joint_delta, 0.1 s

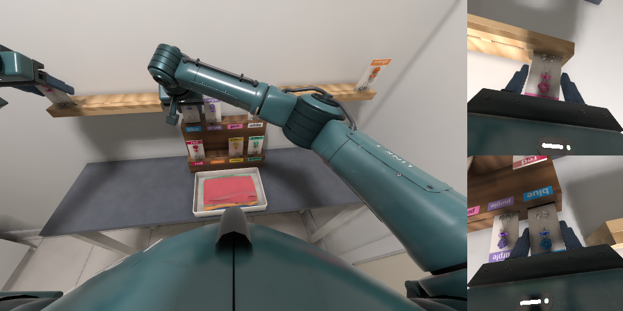R joints 85 -12 -75 62 45 -86 65, 575 146 260, 59 7 -81, -10 99 1, 55. L joints 77 82 -54 100 76 -74 23, 519 483 349, 66 7 -75, -11 99 0, 63. Torso joints 375. Base. Head 0 48. Camera 108 0 541, 67 0 -74, 0 -100 0

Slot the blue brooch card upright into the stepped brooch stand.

R496501498501498502501497 B500500500 E500499
